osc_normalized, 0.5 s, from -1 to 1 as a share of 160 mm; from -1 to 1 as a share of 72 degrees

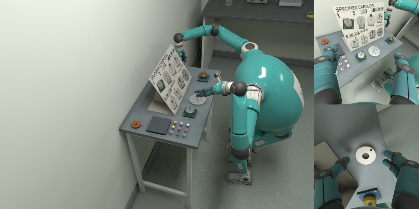R 585 -251 37, -1 -1 -100, -39 -92 2, 79, tips 0 -48 145, 12 47 146, -12 47 146. L 301 300 298, 61 -60 -52, -66 -75 9, 126, tips 0 75 145, 12 -74 147, -12 -74 147. Base. Camera 204 1354 1143, 26 -69 -67, -96 -28 -8

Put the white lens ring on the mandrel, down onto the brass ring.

[-0.001, 0.022, -0.077, -0.003, -0.001, 0.000, 0.16, 0.000, 0.087, 0.000, 0.000, -0.083, 0.000, 0.000, -0.087, 0.000, 0.000, 0.000, 0.000, 0.000, 0.000, 0.000, -1.00, 0.000, 0.000, 0.000, 0.000, 0.000, 0.000, 0.000, 0.000, 0.000, 0.000, 0.000, 0.000]
